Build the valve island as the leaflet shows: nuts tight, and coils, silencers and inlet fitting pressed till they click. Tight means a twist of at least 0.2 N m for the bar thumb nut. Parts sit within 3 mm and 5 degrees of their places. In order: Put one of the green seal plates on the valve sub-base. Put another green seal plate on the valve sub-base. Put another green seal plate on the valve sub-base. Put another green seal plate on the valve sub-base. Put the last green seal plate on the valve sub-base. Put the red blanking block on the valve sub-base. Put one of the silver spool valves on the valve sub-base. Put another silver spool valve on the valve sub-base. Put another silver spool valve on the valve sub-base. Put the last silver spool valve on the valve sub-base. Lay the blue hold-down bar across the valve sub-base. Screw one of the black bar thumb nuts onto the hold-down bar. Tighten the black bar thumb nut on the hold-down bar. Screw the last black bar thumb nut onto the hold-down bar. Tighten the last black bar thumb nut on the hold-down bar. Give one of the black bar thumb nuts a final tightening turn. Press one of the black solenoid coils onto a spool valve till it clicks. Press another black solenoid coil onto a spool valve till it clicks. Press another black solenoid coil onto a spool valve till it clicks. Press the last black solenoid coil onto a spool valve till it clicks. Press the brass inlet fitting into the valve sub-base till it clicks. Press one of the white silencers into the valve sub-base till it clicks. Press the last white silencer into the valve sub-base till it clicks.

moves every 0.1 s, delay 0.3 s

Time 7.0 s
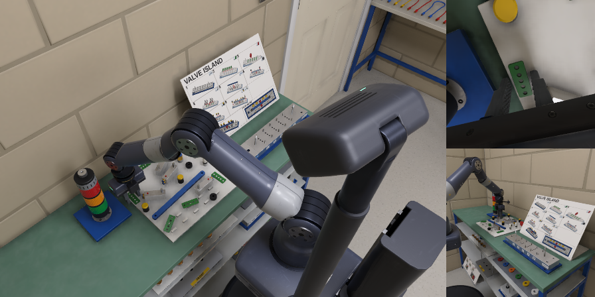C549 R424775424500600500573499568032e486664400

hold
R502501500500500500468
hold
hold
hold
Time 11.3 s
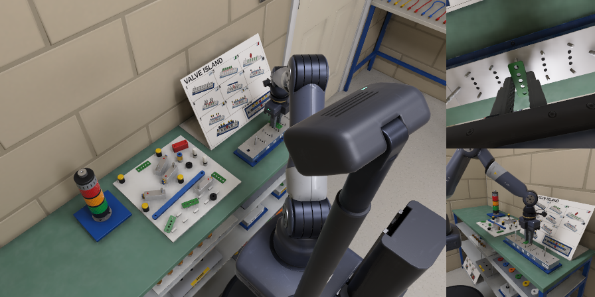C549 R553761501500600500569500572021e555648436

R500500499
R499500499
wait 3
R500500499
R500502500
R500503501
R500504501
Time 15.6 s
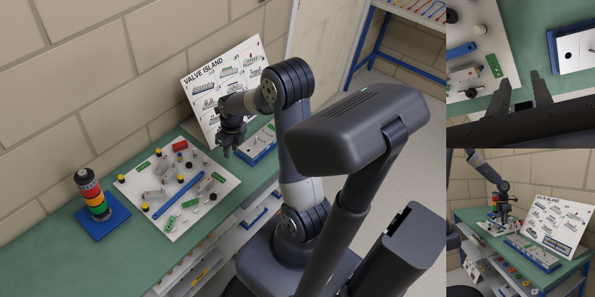C549 R507754455500600500567500574032e536632407

R497521496
R499510499500500501500
R501501500500500500500
hold
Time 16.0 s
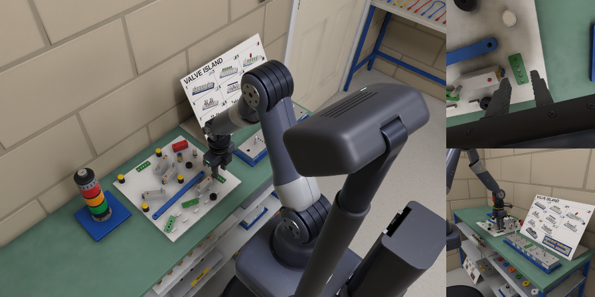C549 R499769446501600500566499575032e526637412

hold
hold
hold
R504498497501500500497
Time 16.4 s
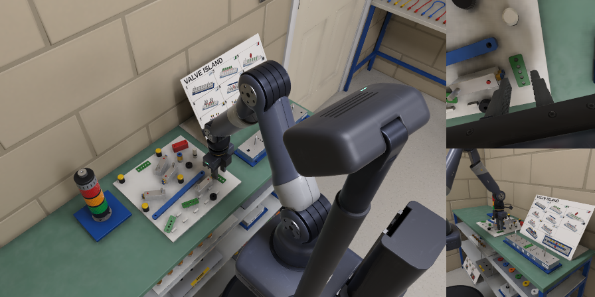C549 R499769446501600500566500575032e526637412

R506497494501501501500
R505504495
R503512498
R501510500
hold
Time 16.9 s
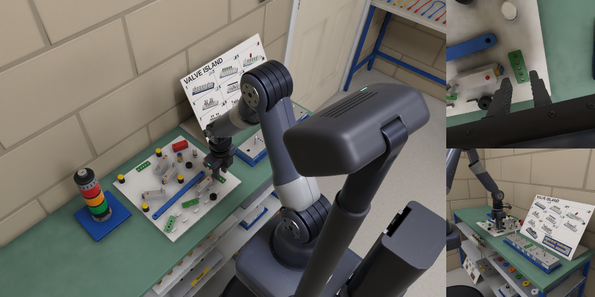C549 R501768445500600501567500575029e527636411

hold
hold
hold
hold
R501500501
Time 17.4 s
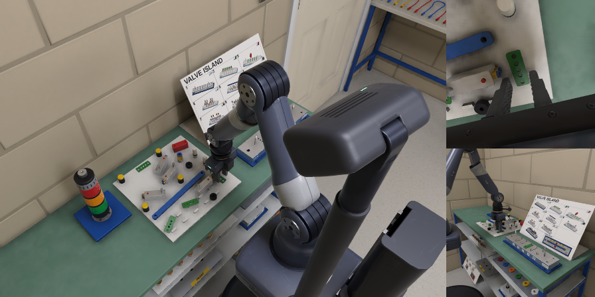C549 R501772444500600501567500575029e526638413

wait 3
R500504500
R500508500
R500509500
R500507500
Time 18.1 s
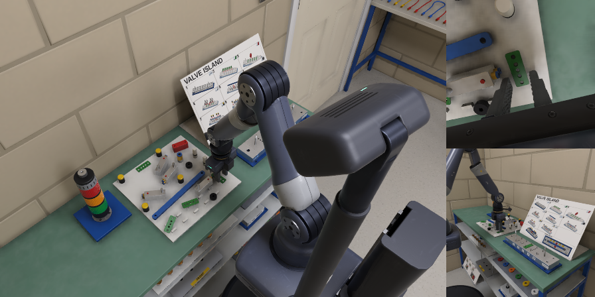C549 R501772445500600501567500575029e525639414

hold
R500502500500500500500
hold
hold
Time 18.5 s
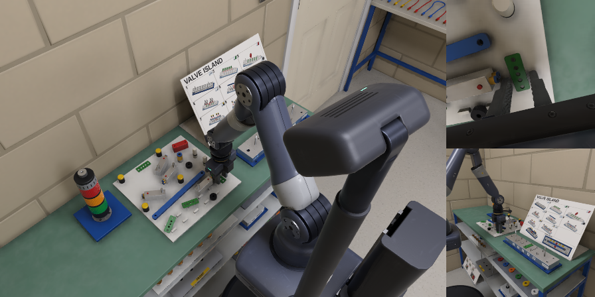C549 R501775445500600500567500575029e524640416

R500502500500500500471
hold
hold
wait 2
R502501501
